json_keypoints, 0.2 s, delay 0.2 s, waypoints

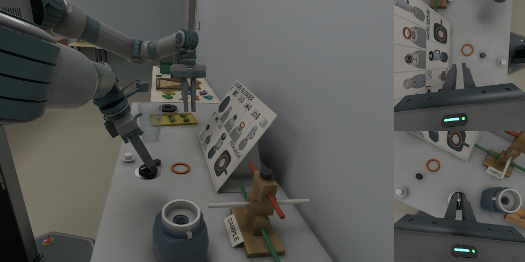R 500 3 164, 35 24 -91, 57 -82 0, 14. L 557 331 213, 14 -27 -95, -89 -45 0, 18. Base. Camera 709 -596 550, -12 90 -42, 99 15 6
{"right": {"points": [458.5, -26.6, 272.9, 490.1, 16.5, 164.1, 509.8, -11.5, 164.1]}, "left": {"points": [540.3, 363.4, 327.2, 540.3, 322.3, 212.9, 574.1, 339.2, 213.1]}, "base": [0.0, 0.0, 0.000]}

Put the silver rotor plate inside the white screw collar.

{"right": {"points": [496.2, -68.5, 307.0, 529.4, -27.6, 198.2, 545.9, -50.7, 198.3]}, "left": {"points": [540.2, 363.5, 327.0, 540.2, 322.5, 212.7, 574.0, 339.4, 212.9]}}
